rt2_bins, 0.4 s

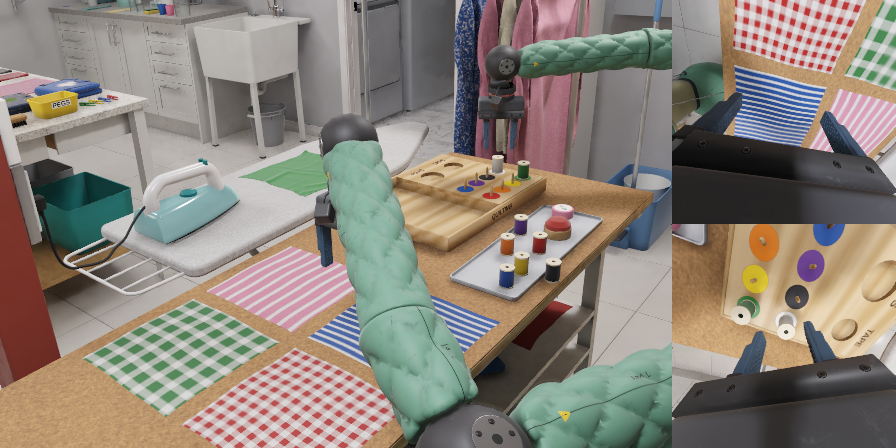R 788 -371 124, 0 0 -100, 87 50 0, 54. L 639 451 182, 0 -1 -100, 100 -5 0, 110. Base. Camera 52 1203 706, 58 -70 -42, -79 -62 -5

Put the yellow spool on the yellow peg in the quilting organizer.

0 95 181 130 128 128 128 131 128 128 128 128 128 128 0 128 128 128
